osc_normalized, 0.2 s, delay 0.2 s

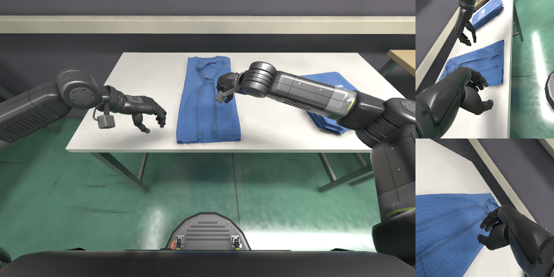R 573 -63 124, 24 1 -97, 85 48 21, 14, tips 15 32 124, 21 62 125, 4 62 125, -12 62 121, -27 64 110. L 427 186 123, 1 -1 -100, -55 83 -2, 34, tips 15 -23 125, 21 -71 125, 4 -72 125, -13 -72 122, -28 -74 109. Base. Head 0 52. Camera 102 2 534, 56 0 -83, 0 -100 0

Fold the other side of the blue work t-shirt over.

[-0.154, -0.035, -0.087, 0.027, 0.041, -0.025, -0.08, 0.000, -0.021, 0.000, 0.000, 0.023, 0.000, 0.000, 0.023, 0.000, 0.000, 0.045, 0.000, 0.000, 0.021, 0.000, 0.042, -0.162, -0.085, -0.038, -0.030, 0.194, -0.08, 0.000, 0.000, 0.000, 0.000, 0.000, 0.000, 0.000, 0.000, 0.000, 0.000, 0.000, 0.000, -0.003, -0.007, 0.000, 0.000, 0.000, 0.000, 0.000, 0.000]
